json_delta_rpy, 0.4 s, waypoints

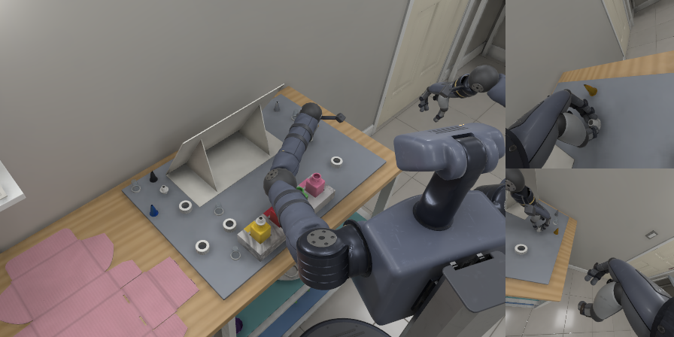R 490 -350 1112, 0 0 -100, 100 9 0, 41, tips 15 19 124, 24 75 126, 6 75 126, -10 40 66, -21 39 59. L 710 -50 898, 0 -1 -100, -92 39 0, 10, tips 15 -32 124, 24 -57 126, 7 -58 124, -10 -40 64, -21 -39 58. Base. Camera -324 512 1985, 64 -21 -74, -31 -95 1

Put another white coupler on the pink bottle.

{"right": {"position": {"x": 0.1, "y": 0.1, "z": 0.0}, "thumb": {"thumb_x": 0.1, "thumb_y": -0.6, "thumb_z": 0.0}, "index": {"index_x": 0.0, "index_y": 0.1, "index_z": 0.0}, "middle": {"middle_x": 0.0, "middle_y": 0.4, "middle_z": 0.0}, "ring": {"ring_x": 0.0, "ring_y": -0.1, "ring_z": -0.6}, "little": {"little_x": 0.3, "little_y": 0.1, "little_z": 0.0}}, "left": {"position": {"x": -14.2, "y": 5.1, "z": 33.4}, "rotation": {"roll": 0.5, "pitch": -0.1, "yaw": -0.7}, "grip": 0.00, "thumb": {"thumb_x": 1.1, "thumb_y": -7.4, "thumb_z": -1.7}, "index": {"index_x": -1.1, "index_y": 5.8, "index_z": -2.1}, "middle": {"middle_x": -1.0, "middle_y": 3.1, "middle_z": -1.0}, "ring": {"ring_x": 0.0, "ring_y": 0.0, "ring_z": -4.1}, "little": {"little_x": 0.3, "little_y": 0.0, "little_z": -3.5}}}
